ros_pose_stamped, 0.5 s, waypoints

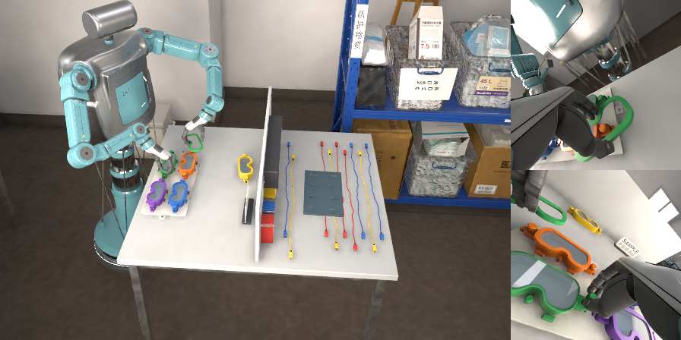R 339 -105 54, 1 1 -100, 99 15 1, 11, tips 15 32 125, 22 57 126, 4 60 125. L 360 119 86, 0 -1 -100, 70 71 0, 53, tips 15 -11 125, 20 -80 125, 5 -79 126. Base. Camera 1545 -1636 1483, -35 72 -60, 90 44 1
right_pose: {position: {x: 0.3389, y: -0.1050, z: 0.0541}, orientation: {x: -0.651, y: -0.759, z: -0.005, w: 0.001}}
right_gripper: {position: 0.0111}
right_thumb: {thumb_x: 0.0149, thumb_y: 0.0324, thumb_z: 0.1247}
right_index: {index_x: 0.0220, index_y: 0.0575, index_z: 0.1261}
right_middle: {middle_x: 0.0043, middle_y: 0.0596, middle_z: 0.1253}
left_pose: {position: {x: 0.3599, y: 0.1191, z: 0.0863}, orientation: {x: 0.379, y: 0.925, z: -0.003, w: 0.002}}
left_gripper: {position: 0.0535}
left_thumb: {thumb_x: 0.0150, thumb_y: -0.0109, thumb_z: 0.1247}
left_index: {index_x: 0.0204, index_y: -0.0795, index_z: 0.1255}
left_middle: {middle_x: 0.0047, middle_y: -0.0792, middle_z: 0.1257}
base: {forward: 0.0000, left: 0.0000, turn_left: 0.000}

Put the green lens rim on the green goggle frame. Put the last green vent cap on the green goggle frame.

right_pose: {position: {x: 0.3392, y: -0.1052, z: 0.0545}, orientation: {x: -0.651, y: -0.759, z: -0.005, w: 0.001}}
right_gripper: {position: 0.0000}
right_thumb: {thumb_x: 0.0165, thumb_y: 0.0431, thumb_z: 0.1218}
right_index: {index_x: 0.0204, index_y: 0.0497, index_z: 0.1231}
right_middle: {middle_x: 0.0046, middle_y: 0.0567, middle_z: 0.1241}
left_pose: {position: {x: 0.3407, y: 0.0949, z: 0.0924}, orientation: {x: 0.551, y: 0.834, z: -0.001, w: -0.001}}
left_gripper: {position: 0.0386}
left_thumb: {thumb_x: 0.0152, thumb_y: -0.0193, thumb_z: 0.1243}
left_index: {index_x: 0.0207, index_y: -0.0753, index_z: 0.1254}
left_middle: {middle_x: 0.0044, middle_y: -0.0758, middle_z: 0.1252}
base: {forward: -0.0002, left: 0.0001, turn_left: 0.000}
